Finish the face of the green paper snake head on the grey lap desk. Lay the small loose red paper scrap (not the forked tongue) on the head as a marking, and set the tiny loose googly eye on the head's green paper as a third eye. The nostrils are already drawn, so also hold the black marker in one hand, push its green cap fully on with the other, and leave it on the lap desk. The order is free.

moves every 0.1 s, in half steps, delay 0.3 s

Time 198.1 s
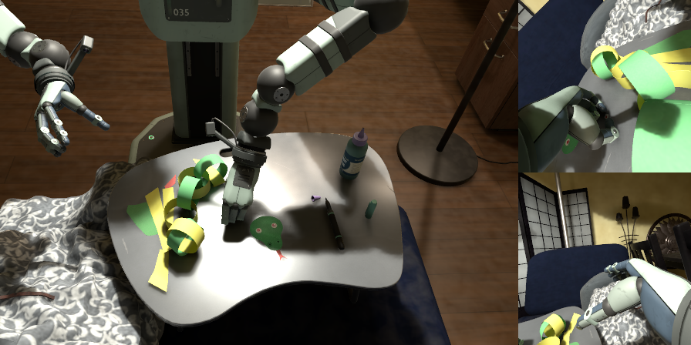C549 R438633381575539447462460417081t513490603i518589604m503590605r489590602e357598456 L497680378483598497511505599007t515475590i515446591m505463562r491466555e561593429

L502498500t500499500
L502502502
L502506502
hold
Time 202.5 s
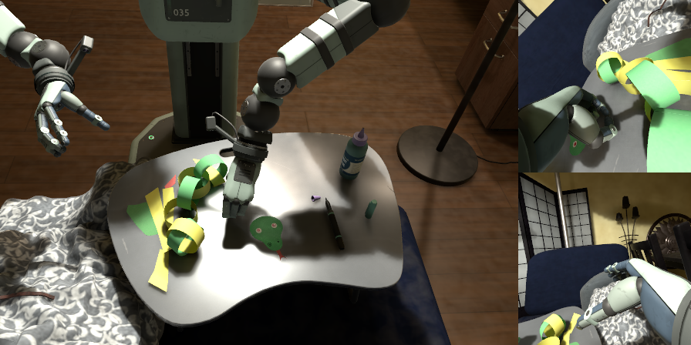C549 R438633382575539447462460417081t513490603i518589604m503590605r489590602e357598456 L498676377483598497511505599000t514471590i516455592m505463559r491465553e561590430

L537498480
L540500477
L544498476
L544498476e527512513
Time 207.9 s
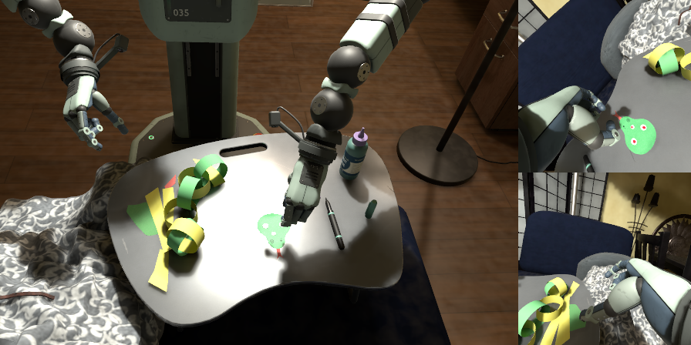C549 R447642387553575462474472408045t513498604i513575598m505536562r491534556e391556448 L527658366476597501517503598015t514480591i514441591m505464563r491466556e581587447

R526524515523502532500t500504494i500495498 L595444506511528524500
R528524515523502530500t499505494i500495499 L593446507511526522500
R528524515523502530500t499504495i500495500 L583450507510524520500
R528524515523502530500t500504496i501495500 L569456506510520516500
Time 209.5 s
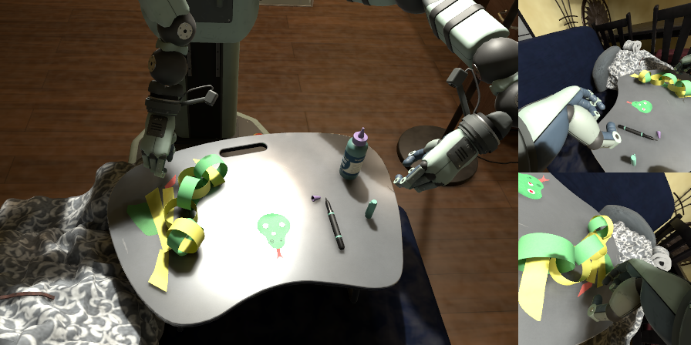C549 R467671396500600500479500402011t514520591i515551592m505536562r491534556e446564434 L568634369451581530552500585016t513481591i514441591m505464563r491466556e579589443

Rt501504500i501495500
Rt500504500
Rt500504500
Rt500505500
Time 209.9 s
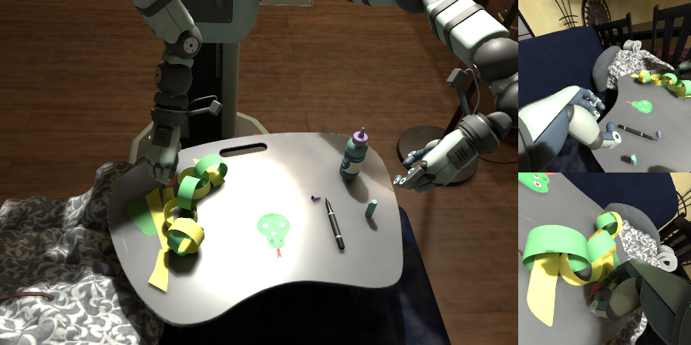C549 R468675396500600500479500402003t515525591i516545592m505536562r491534556e446567432 L568634369451581530552500585016t513481591i514441591m505464563r491466556e579590443

R496498501t500505500 L495498503
Rt500505500
Rt500505500
Rt500503499
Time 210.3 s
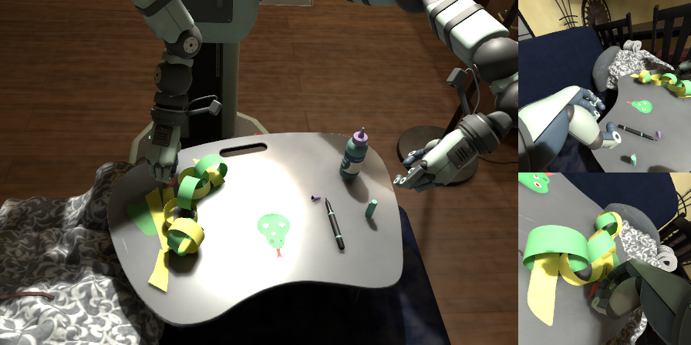C549 R468675396500600500479500402000t515530591i516543592m505536562r491534556e446567432 L568634369451581530552500585016t513481591i514441591m505464563r491466556e579590443

Rt501505497i501495497m500500499r500500498
Rt500502498i500496498m500500497
R500504500r500500497 L497498503
R499512496m500500497
R499516496r500500498
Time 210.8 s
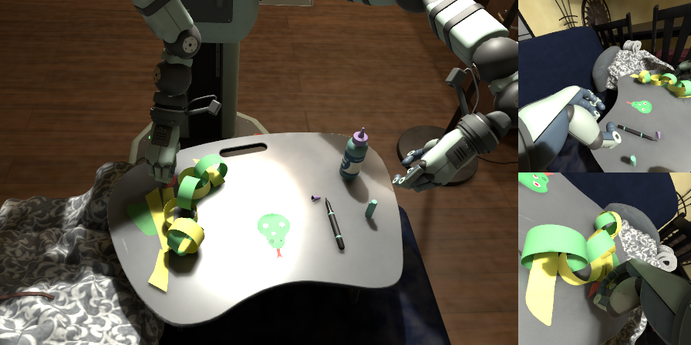C549 R467674395500600500479500402000t515534591i517543592m505536562r491534555e446567432 L567634369451581530552500585016t513481591i514441591m505464563r491466556e579589443

R500516498r500500498
Ri501498499m500500499
R498504500t501502499
hold
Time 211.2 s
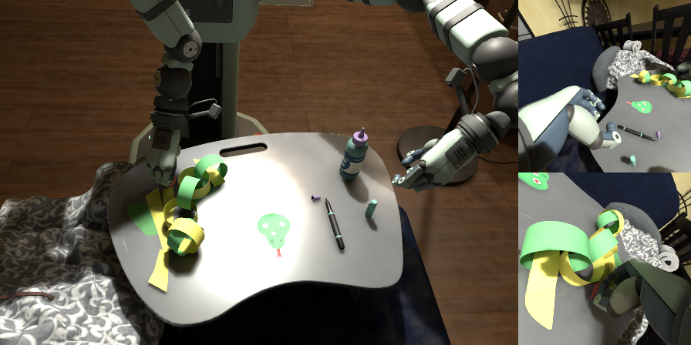C549 R468677395500600500479500402000t514533591i516542592m505536558r491534552e447569430 L567634369451581530552500585016t513481591i514441591m505464563r491466556e579589443

hold
R498502502
R498504502
R498504502t500505497i500495497
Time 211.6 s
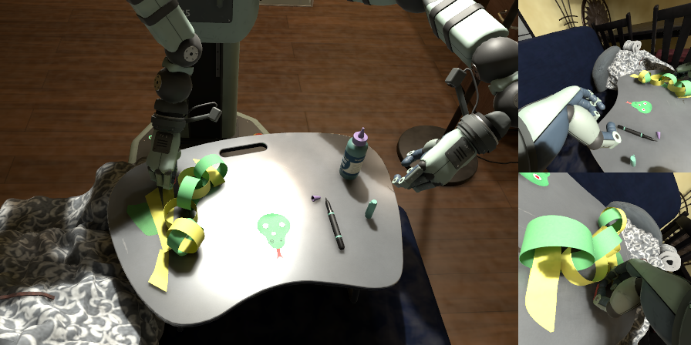C549 R468678394500600500479500402000t515533591i517542592m505536558r491534551e447570430 L567634369451581530552500585016t513481591i514441591m505464563r491466556e579589443

Rt502512492i502489491
Rt503519487i504483486m500501498r500501499
Rm500500498r500501498
Ri504483486m500500497
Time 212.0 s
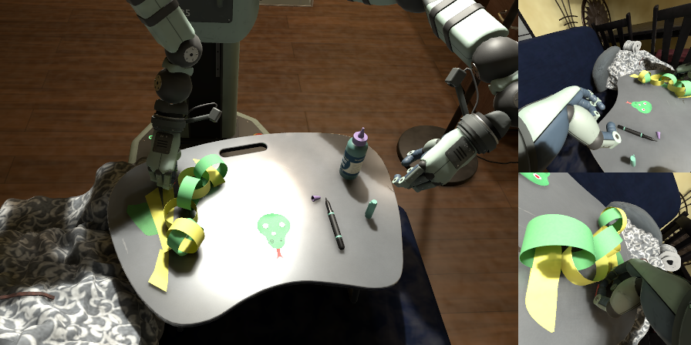C549 R468679394500600500479500402000t514534590i516541591m505536557r491534551e447570430 L567634369450581530552500585016t513481591i514441591m505464563r491466556e579589443

R494502509r500501498
R490502519t504519486r500501498
R487502525i504483485m500501498
R488502529
R488502529r500500499
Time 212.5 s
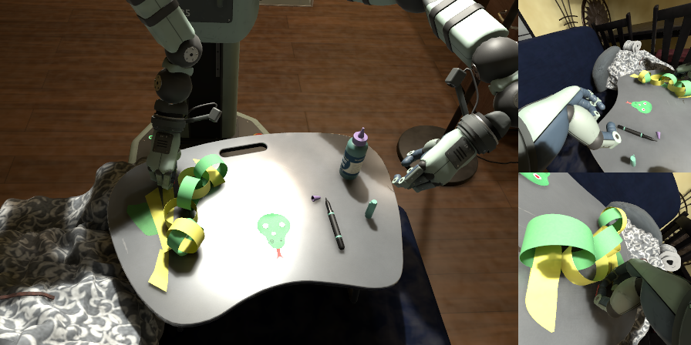C549 R467678395500600500479500402000t514534590i516541591m505537554r491536549e447570430 L567634369450581530552500585016t513481591i514441591m505464563r491466556e579589443

R485502528
R485502528e495502497
R487500527e492504493
R490490521t502513491i502489491m500500502r500499502
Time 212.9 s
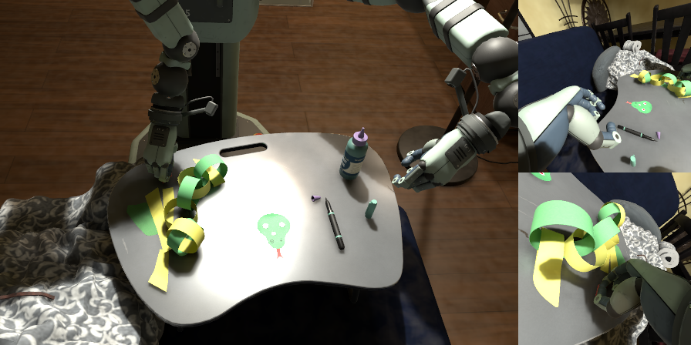C549 R465678400500600500479500402000t514534590i516541591m505538553r491536547e448569431 L567634369451581530552500585016t513481591i514441591m505464563r491466556e579589443

R492482512500498500500t501500499i500502498m500500505r500499504
R497482505500488500500t500491500i498512500m500498507r500498508
R500490500500480500500t500490501i498513501m500499507
R498496498500472500500m500499504
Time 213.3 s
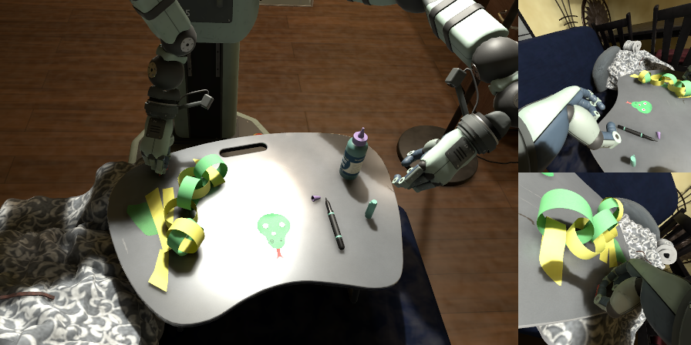C549 R463677405500600500479500402000t514534590i517542591m505537555r491535549e446567431 L567634369451581530552500585016t513481591i514441591m505464563r491466556e579589443

R497496497500466500500r500500502
R497496497500462500500m500501502
R499498496500462500500
R497498497500464500500
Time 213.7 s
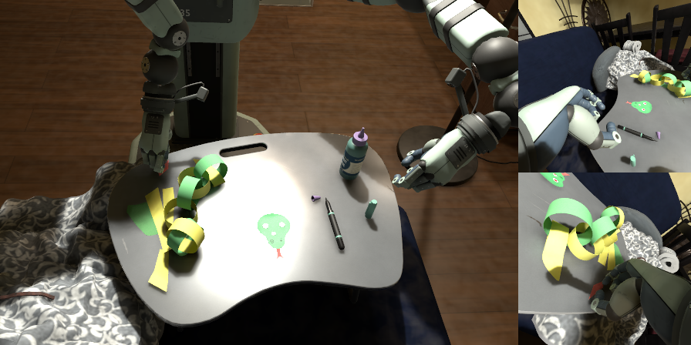C549 R463676404500600500495500400007t514525591i515554591m505536561r491534555e439566430 L567634369450581530552500585016t513481591i514441591m505464563r491466556e579589443

R497498497500464500500
R497496497500462500500
R499496496500462500500
R499496496498462500500
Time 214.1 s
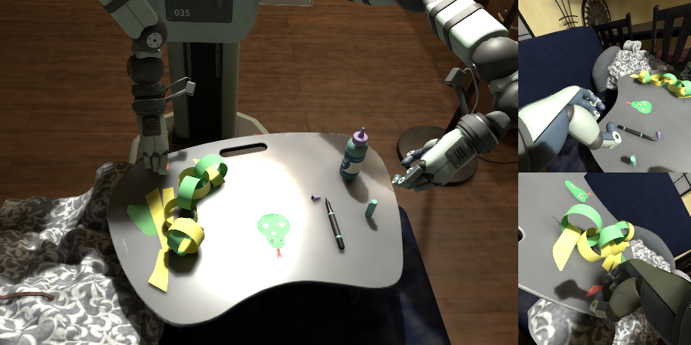C549 R462675403500600500525500403009t514524591i515555592m505537563r491534556e425566428 L567634369450581530552500585016t513481591i514441591m505464563r491466556e579589443

R499498496498462500500
R497498497500462500500
R497498495500462500500
R497496495500462500500
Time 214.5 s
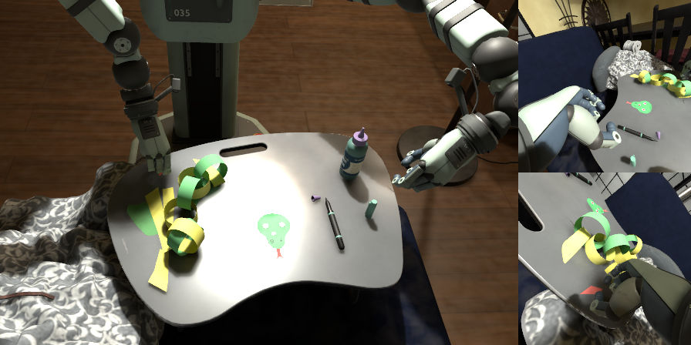C549 R462675402500600500548500412009t514524591i515555592m505537563r491534556e411568427 L567634369451581530552500585016t513481591i514441591m505464563r491466556e579589443

R499496496500462500500
R499496496500462500500e462520502
R497498497500462500500
R497498497498464500500
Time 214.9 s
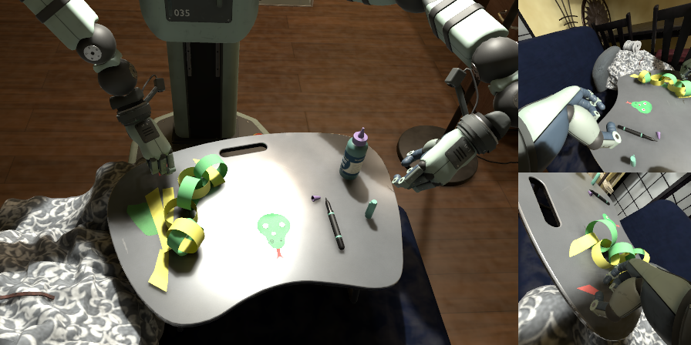C549 R462675401500600500570500428009t514524591i515555592m505537563r491534556e400571428 L567634369451581530552500585016t513481591i514441591m505464563r491466556e579589443

R497500497498468500500
R500498498500476500500
R500498498500484500500
R498498500500492500500
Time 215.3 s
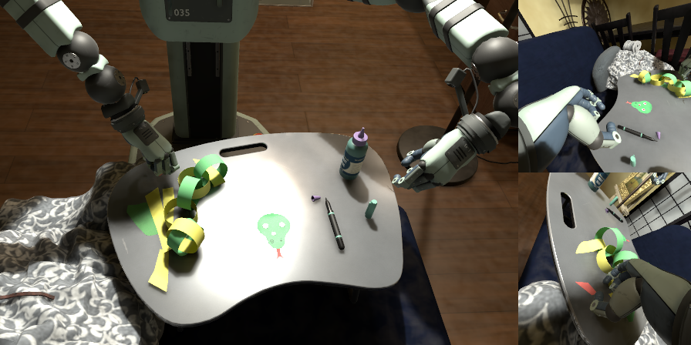C549 R462674400500600499588500452009t514524591i515555592m505537563r491534556e395574429 L567634369451581530552500585016t513481591i514441591m505464563r491466556e579589443

hold
hold
hold
R503508514
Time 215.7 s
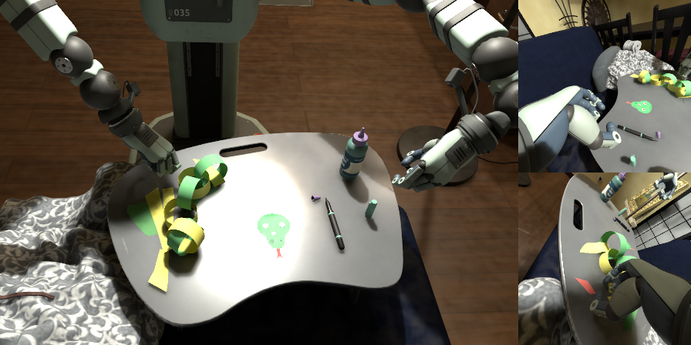C549 R462674399500600500591500459009t514524591i515555592m505537563r491534556e395575429 L567634369451581530552500585016t513481591i514441591m505464563r491466556e579589443

R507518525
R505522523
R503520516
R500514510
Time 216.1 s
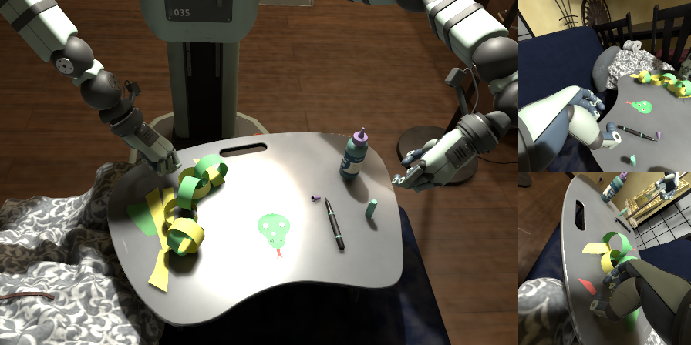C549 R463676402500600500591500458009t514524591i515555592m505537563r491534556e396575428 L567634369451581530552500585016t513481591i514441591m505464563r491466556e579589443

R499504504
hold
hold
R498504500
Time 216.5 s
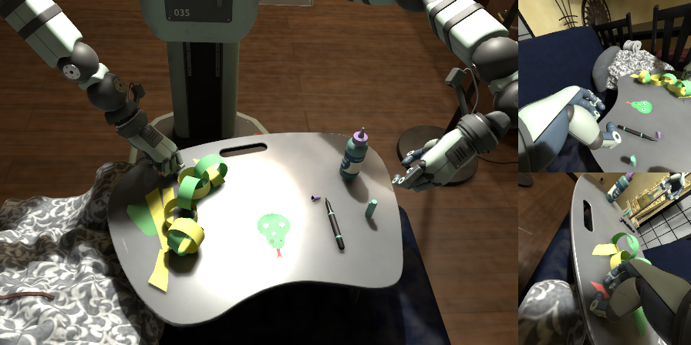C549 R463679404500600500591500458009t514524591i515555591m505537563r491534556e396577427 L567634369451581530552500585016t513481591i514441591m505464563r491466556e579589443

R498508500
hold
Rt500499500
L498498500
Ri499501502
Rt500499501
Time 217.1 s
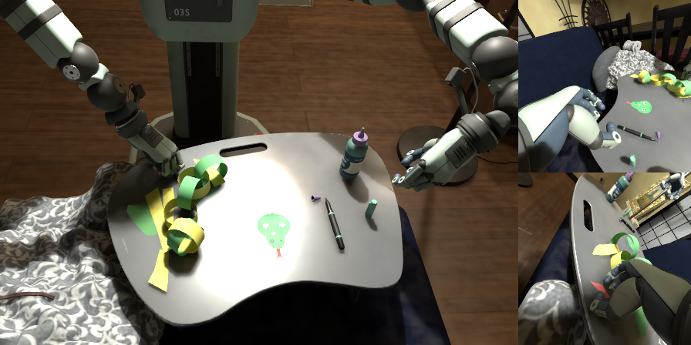C549 R463679404500600499591500458009t514524590i515554591m505537563r491534556e396578426 L567634369451581530552500585016t513481591i514441591m505464563r491466556e579589443

hold
R497504503t500501501i500500502
Rt500504501i500496501
hold
R497504503t500504500i500496500
Ri500496501
Ri500496501
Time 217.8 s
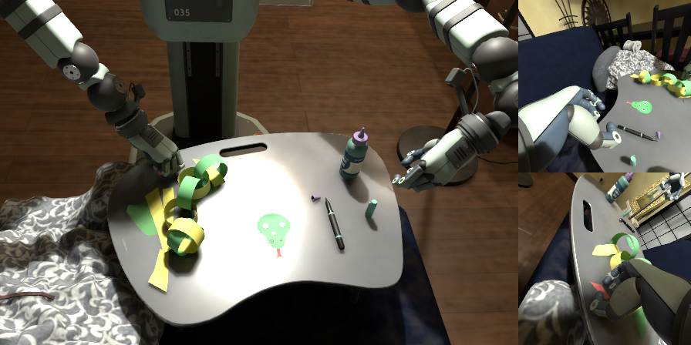C549 R463679404500600499591500458005t514526590i515551591m505537563r491534556e396577426 L567634369451581530552500585016t513481591i514441591m505464563r491466556e579589443

Rt500502500i500496501
Rt500503500i500496500
Rt500504500i500496500
Rt500504500i500496500
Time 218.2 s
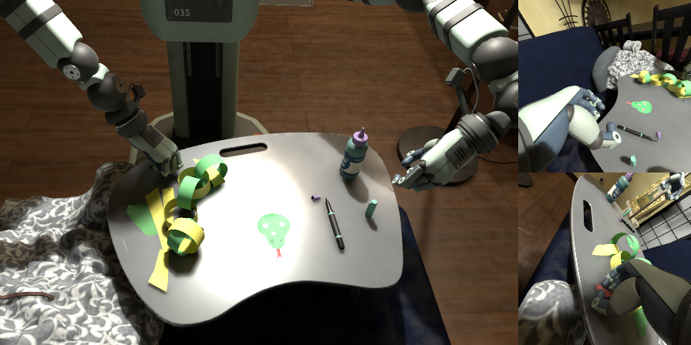C549 R463679404500600499591500458000t514529590i516547591m505537563r491534556e396577426 L567634369451581530552500585016t513481591i514441591m505464563r491466556e579589443

Rt500504500i500501500
Rt500504500
Rt500504500
Rt500504500i500501501
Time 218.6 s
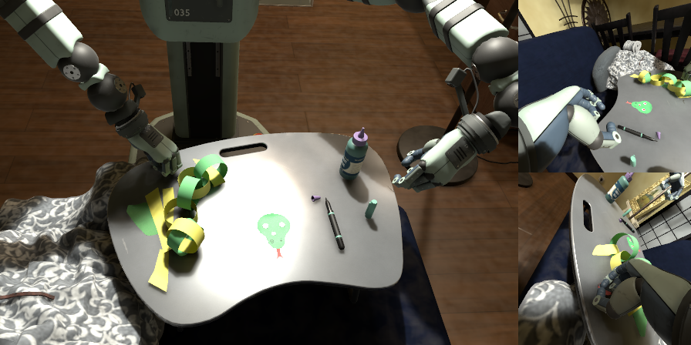C549 R463679404500600499591500458000t515533590i516545591m505537563r491534556e396577426 L567634369450581530552500585016t513481591i514441591m505464563r491466556e579589443

Rt500504500
Rt500502500
Rt500501499i500498500m500499499r500500499
Ri500497499m500500497r500500498
hold
Rt500502499m500500497r500500498
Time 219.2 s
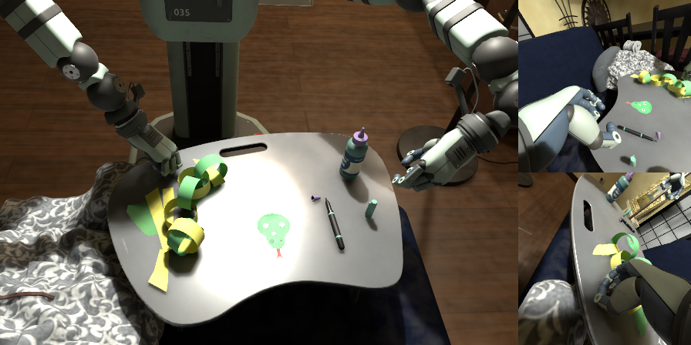C549 R463679404500600500591500458000t515535590i516545591m506537560r491534554e396577426 L567634369451581530552500585016t513481591i514441591m505464563r491466556e579589443

Rm500500497r500500498
Rr500500498
Rr500501498
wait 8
R498502500
hold
R498500500
R498496500
R498494502
R498490502
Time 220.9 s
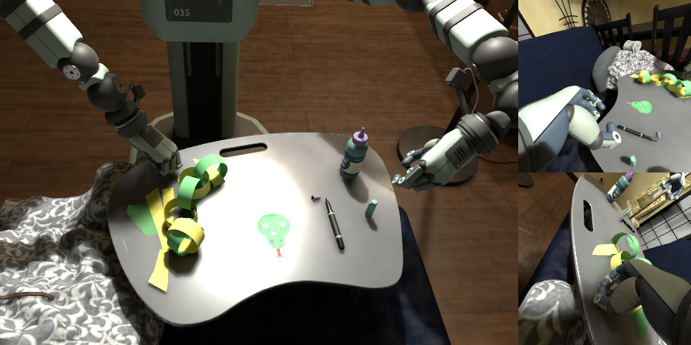C549 R463679404500600500591500458000t515535590i516545591m506537558r491535551e396577426 L567634369451581530552500585016t513481591i514441591m505464563r491466556e579589443

R498484502
R498480500
R498478500
R500478502
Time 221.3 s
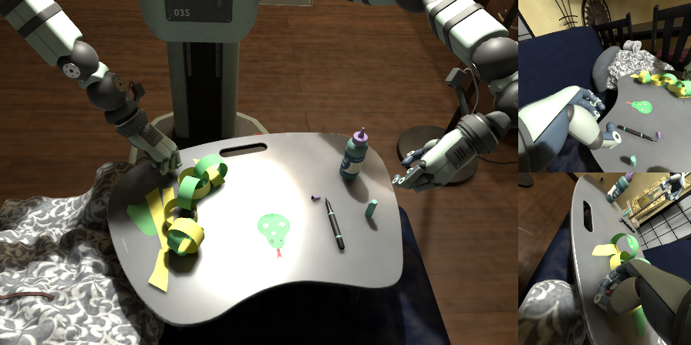C549 R463677404500600500591500458000t515535590i516545591m506537558r491535551e396576427 L567634368451581530552500585016t513481591i514441591m505464563r491466556e579589443

R500484502
hold
R498498500
hold
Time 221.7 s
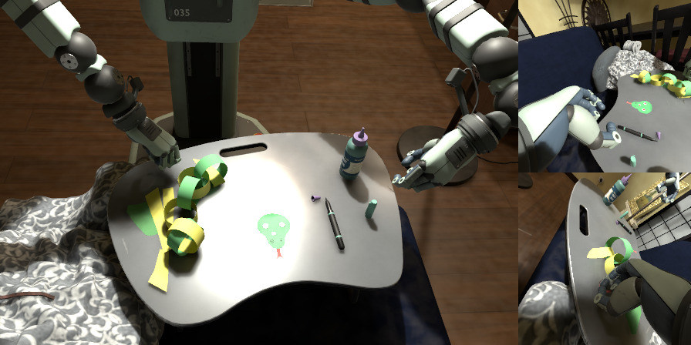C549 R463673404500600500591500458000t515535590i516545591m506537558r491535551e396573429 L567634369451581530552500585016t513481591i514441591m505464563r491466556e579589443

R498496500
R498482500500502500500
R498466500500506500500
R500446498500508500500
R501430496500512500500
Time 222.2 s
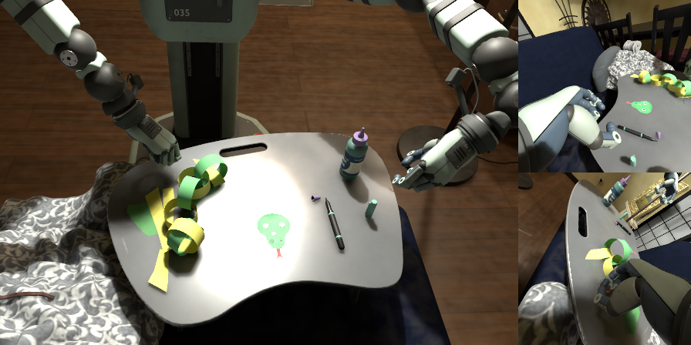C549 R463672403500600500591500458000t515535590i516545591m506537558r491535551e395572430 L567634368451581530552500585016t513481591i514441591m505464563r491466556e579589443

R514426491500516500500
R531434483500520500500
R559456469500524500500
R581478460500528500500
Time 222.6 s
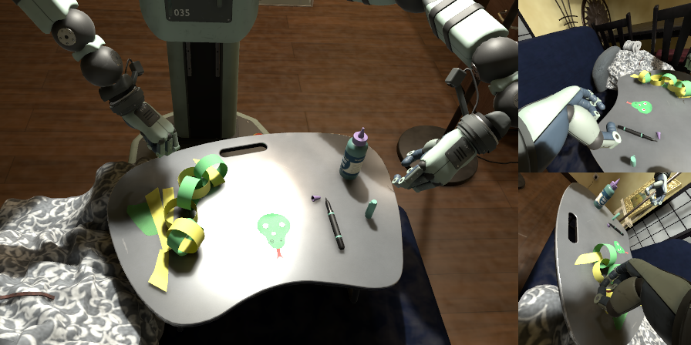C549 R464660403500600500588500452000t514535590i516545591m506537558r491535551e396563437 L567634369451581530552500585016t513481591i514441591m505464563r491466556e579589443

R595494455500528500500
R599498454500528498500
R599500456500528498500
R597500457500530498500e604528480
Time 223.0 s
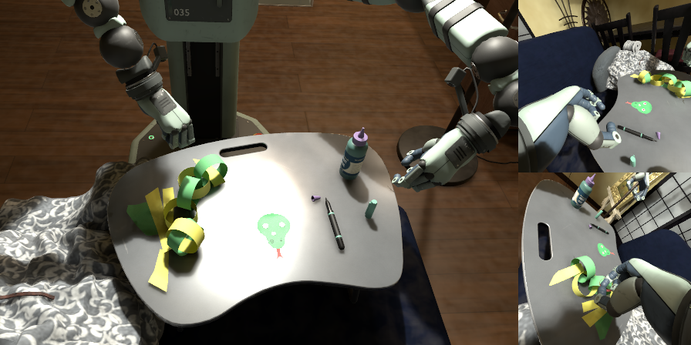C549 R477652395499600500577500437000t514535590i516545591m506537558r491535551e413558435 L567634368451581530552500585016t513481591i514441591m505464563r491466556e579589443

R597504457500530498500
R593508456498528500500
R576518463498524500500
R558530473498520498500
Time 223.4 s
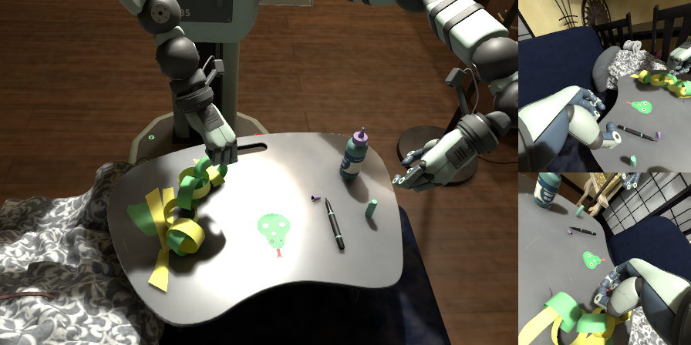C549 R498652386500600501562500422000t514535590i516545591m506537558r491535551e435563432 L567634369451582530552500585016t513481591i514441591m505464563r491466556e579589443

R539542481500516498500
R530550485500514498500e543558483
R524554489498512498500e529566475
R521554493498512498500e521572473
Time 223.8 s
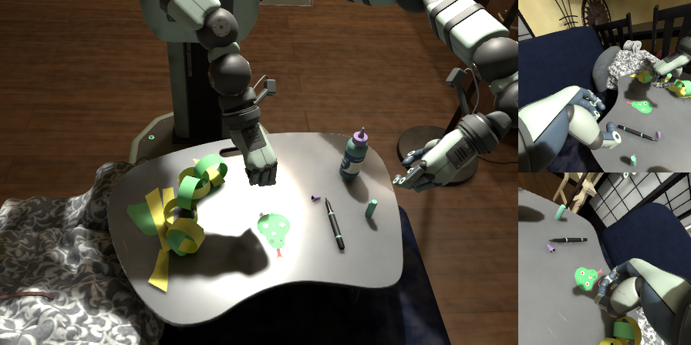C549 R514659378500600501547501412000t514535590i516545591m506537558r491535551e452572430 L567634368451581530552500585016t513481591i514441591m505464563r491466556e579589443

R515548495498510500500e516566478
R511538496500508500500e511554485
R506520499e509534492
R500506500
